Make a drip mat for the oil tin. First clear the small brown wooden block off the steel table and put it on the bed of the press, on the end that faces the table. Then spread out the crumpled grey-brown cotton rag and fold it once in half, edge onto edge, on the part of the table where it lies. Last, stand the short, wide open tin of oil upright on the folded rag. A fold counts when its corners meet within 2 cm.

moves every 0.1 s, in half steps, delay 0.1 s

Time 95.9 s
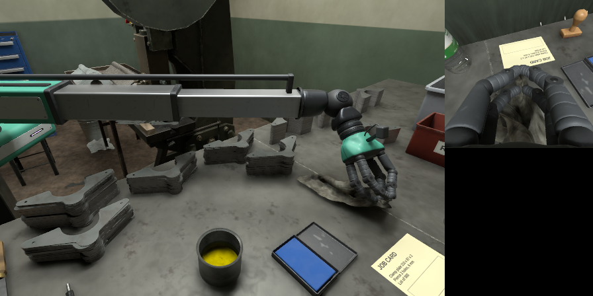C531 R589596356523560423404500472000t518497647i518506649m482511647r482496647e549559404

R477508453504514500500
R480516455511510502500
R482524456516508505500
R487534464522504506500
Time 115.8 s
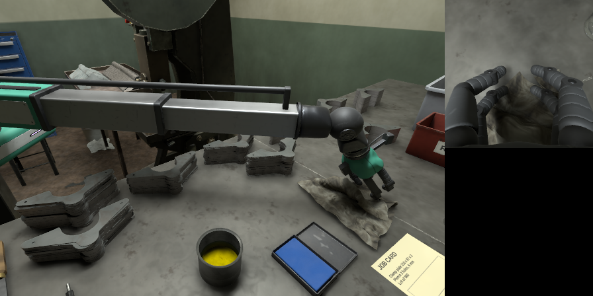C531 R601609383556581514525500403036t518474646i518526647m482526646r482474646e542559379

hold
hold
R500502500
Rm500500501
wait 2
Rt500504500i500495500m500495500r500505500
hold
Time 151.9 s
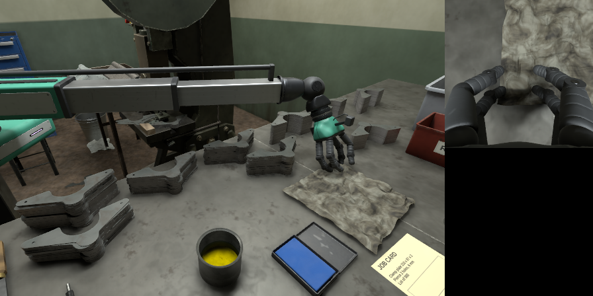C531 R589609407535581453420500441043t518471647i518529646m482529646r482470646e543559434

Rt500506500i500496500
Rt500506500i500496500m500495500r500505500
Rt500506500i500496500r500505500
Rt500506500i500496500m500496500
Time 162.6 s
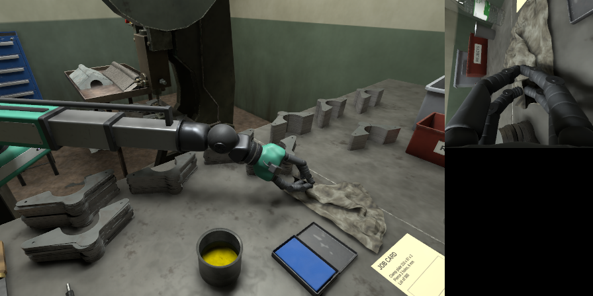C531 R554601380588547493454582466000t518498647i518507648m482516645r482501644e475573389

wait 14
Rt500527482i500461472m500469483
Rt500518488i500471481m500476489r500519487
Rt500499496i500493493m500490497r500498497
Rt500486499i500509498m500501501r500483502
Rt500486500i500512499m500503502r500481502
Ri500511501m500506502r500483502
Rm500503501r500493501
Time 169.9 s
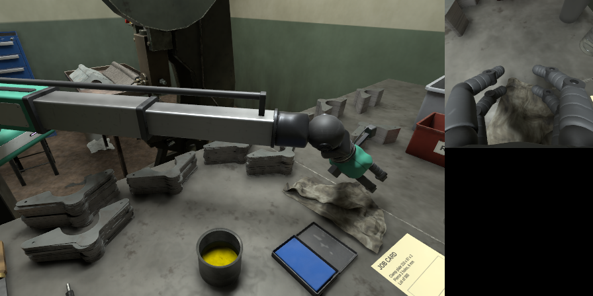C531 R593601383566569530541500409041t518471646i518529646m482529646r482471646e528559370

hold
hold
R501506503500494504500
R504514505496488510500
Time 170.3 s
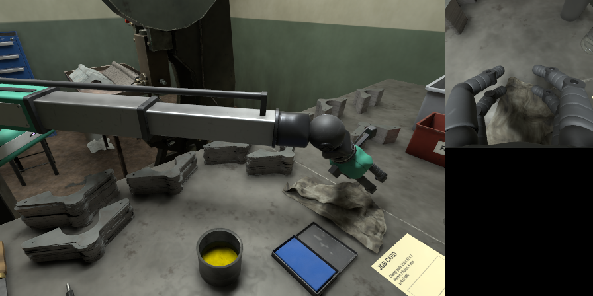C531 R593602383564570531543500410041t518471646i518529646m482529646r482471646e529559370

R507524507491486515500
R506532509487488520500
R504526505491492518500
R503516499494498513500
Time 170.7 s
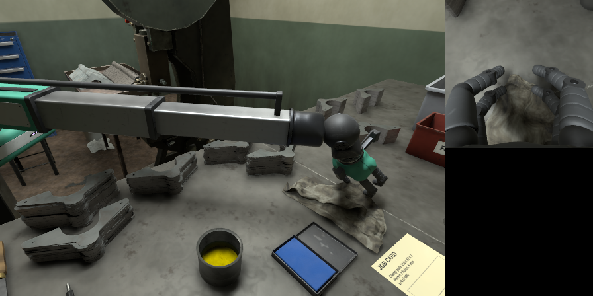C531 R594608385552580531551500414041t518471646i518529646m482529646r482471646e537559371

hold
R500502500
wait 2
Rt500505500i500496500m500496500r500504500
hold
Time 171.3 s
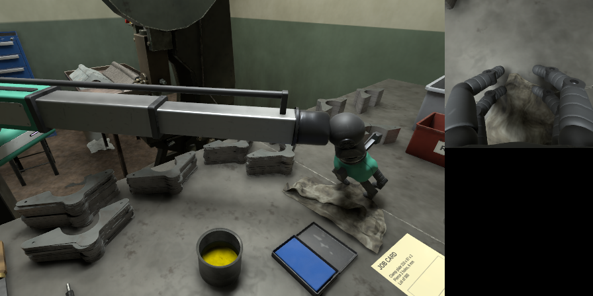C531 R594609385550581529550500414041t518471646i518529646m482529646r482471646e538559372

Rt500505500i500496500r500504500
Rt500505500i500496500m500496500r500504500
Rt500505500i500496500m500496500r500504500
Rt500505500i500496500m500496500r500504500
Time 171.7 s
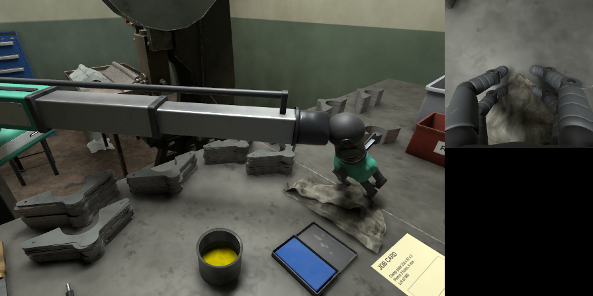C531 R594609385550581529550500414029t518478646i518523646m482527646r482475646e538559372

Rt500505500i500496500m500496500r500504500
Rt500505500i500496500m500496500r500504500
Rt500505500i500496500m500496500r500504500
Rt500505500i500496500m500501500r500504500
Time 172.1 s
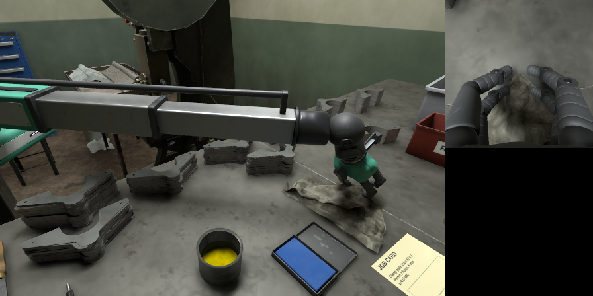C531 R594609384550582529550500414018t518485646i518519646m482525646r482478646e538559372

Rt500505500i500496500r500504500
Rt500505500i500496500r500504500
R500500500500500500500t500505500i500496500r500504500
Rt500505500i500496500r500504500
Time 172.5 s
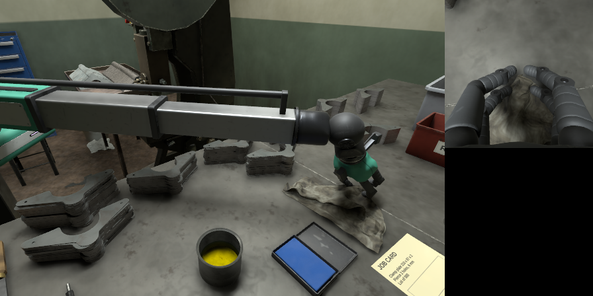C531 R593609385550582529550500414007t518491646i518514646m482526646r482482646e538559372

Rt500505500i500496500r500504500
Rt500505500i500496500r500504500
Rt500505500i500496500r500504500
Ri500495500m500501501r500504501
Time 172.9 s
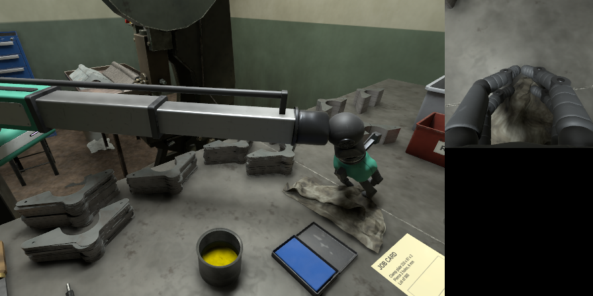C531 R593609385550582529550500414000t518497647i518511647m482526646r482486646e538559372

Ri500494500r500504501
Ri500493499r500504500
Ri500492499r500505500
Ri500491498r500505500
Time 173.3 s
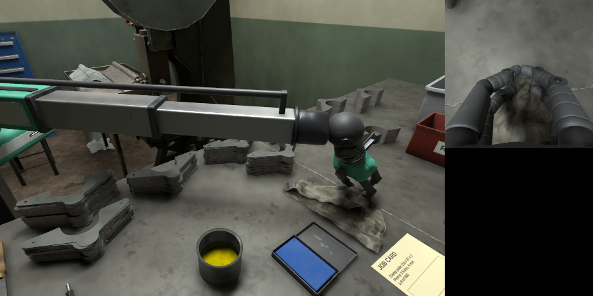C531 R593609385550581529550500414000t518497648i518509648m482526647r482490647e538559372

Ri500491498m500501500r500505500
Rr500505500
Rr500505500
Rr500504500
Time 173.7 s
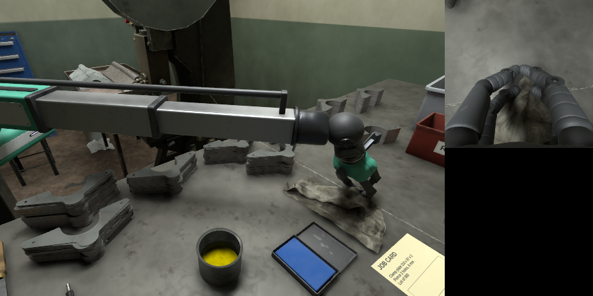C531 R593609385550582529550500414000t518496648i518508649m482526646r482495646e538559372

Rt500506497i500491496m500498500r500502499
Rt500514493i500480490m500486496r500512493
Rt500522487i500468480m500473490r500523485
Rt500529481i500459471m500466484r500529478
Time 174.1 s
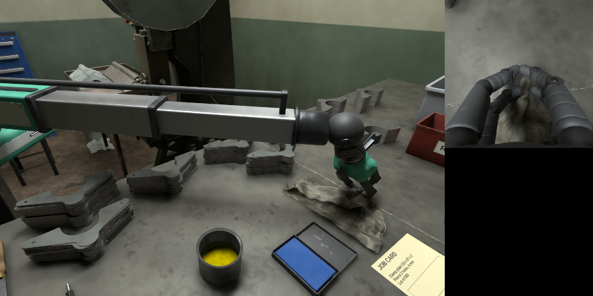C531 R594609385550582529550500414000t518496648i518507649m482520645r482503643e538559372

Rm500471486r500525481
Rt500528482
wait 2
R501498498507502504500
R502498497514504508500
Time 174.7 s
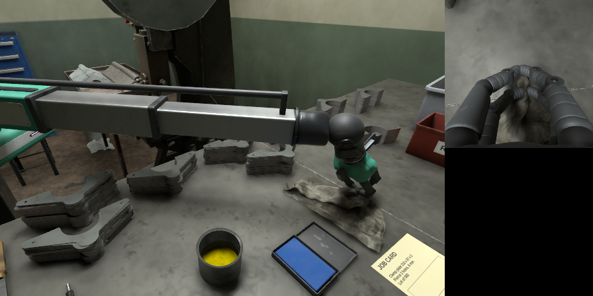C531 R593609385550581530550501414000t518497647i518507648m482518644r482504643e539559371

R504498493520504510500
R504494493525506513500
R502492492528508515500
R502488492528510515500
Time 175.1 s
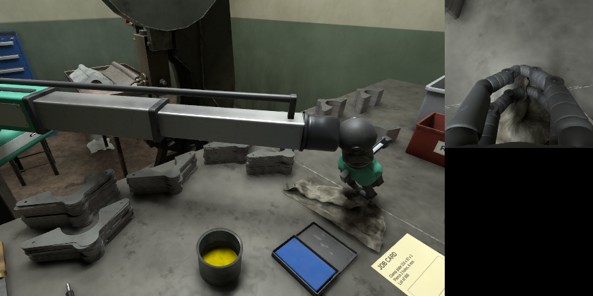C531 R594608384544580541545520413000t518497647i518507648m482518644r482504643e543559363

R503486488525514513500
R504484486524518510500
R501484487523520509500
R502486485521522508500
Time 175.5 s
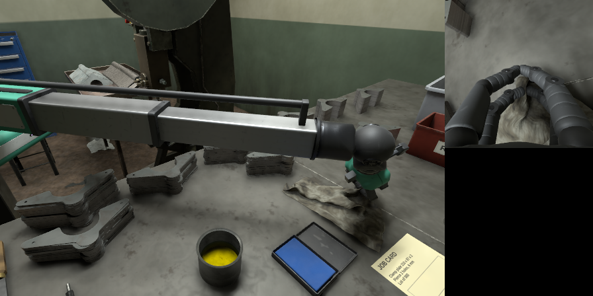C531 R595605381543574551532540414000t518497647i518507648m482518644r482504643e544559356

R502482485520524505500
R502482482520526505500
R500484481517528503500
R500486481513528501500
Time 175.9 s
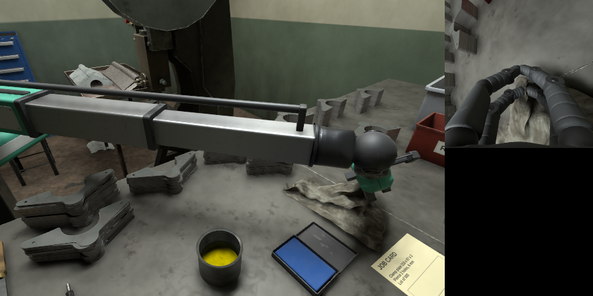C531 R595601377549568554514555417000t518497647i518507648m482518644r482504643e540559351

R498488480512530500500
R497490477511532502500
R497490477509532501500
R497490477508532498500
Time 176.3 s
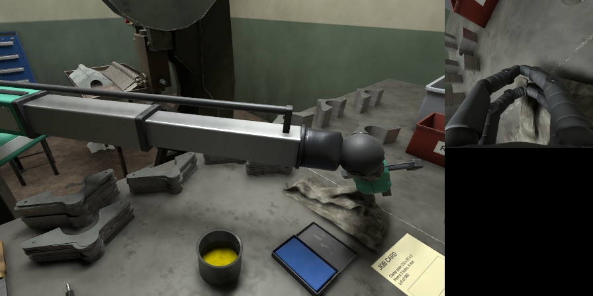C531 R595598373561564547494562422000t518497647i518507648m482518644r482503643e533559351

R497490477508532498500
R496490479508530498500
R496492479507530497500
R496492479505532499500
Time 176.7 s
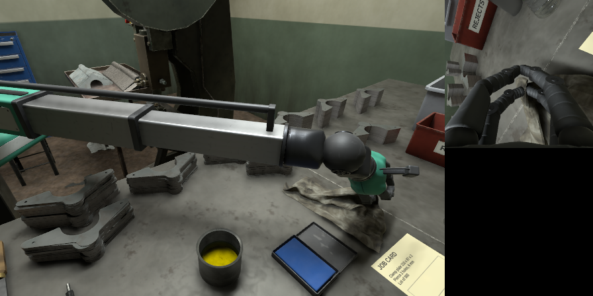C531 R595596367572561535478567429000t518497647i518507648m482518644r482503643e526559354

R494492480507532497500
R491492480507532497500
R489494479504532498500
R486496480503532499500
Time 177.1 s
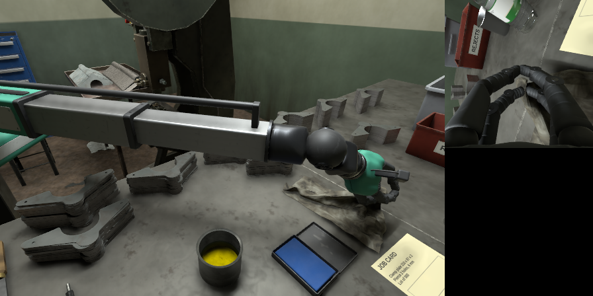C531 R593594362579558519463571440000t518497647i518507648m482518644r482503643e520559358

R485496479503534499500
R485496479501534498500
R485496479501532498500
R483496478501532498500
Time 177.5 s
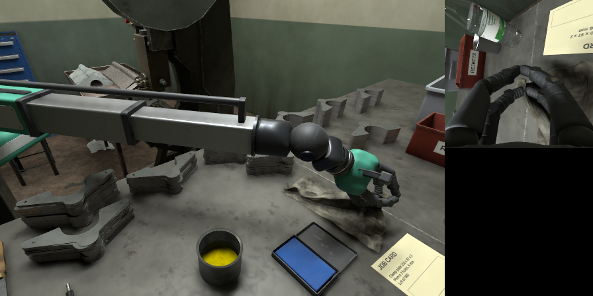C531 R590593357583556499450572453000t518497647i518507648m482518644r482503643e515559364

R485496479501534498500
R485496482501532498500
R488496486501526498500
R491498488501518498500
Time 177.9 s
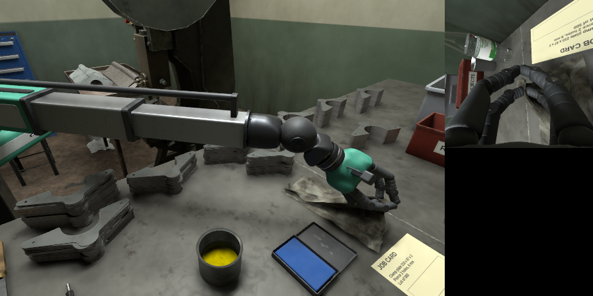C531 R587593352581555480442574466000t518497647i518507648m482518644r482503643e512559371

R497498493501510498500
R499500497500504500500
R500500500
hold
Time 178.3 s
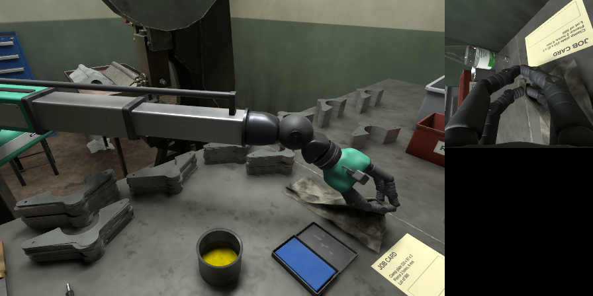C531 R586592350580554475440574470000t518497647i518507648m482518644r482503643e512559372

hold
R500510500e500508500
R500524500e500524500
R500538500e500536500
R500542500e500542500
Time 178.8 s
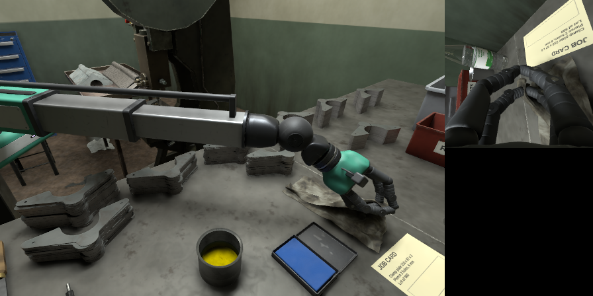C531 R586596350580555475440574470000t518497647i518507648m482518644r482503643e512563372

R500536500e500534500
R500518500e500518500
R500504500
hold
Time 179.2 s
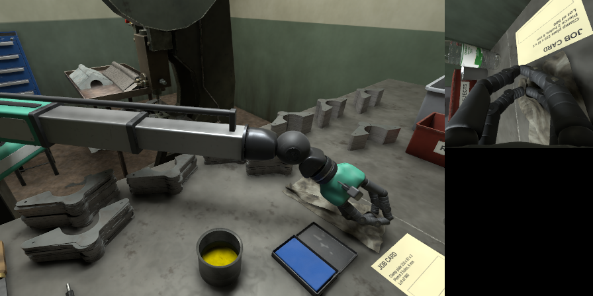C531 R586602350580555475440574470000t518497647i518507648m482518644r482503643e512568372

hold
hold
R499500495
R496500488500502500500
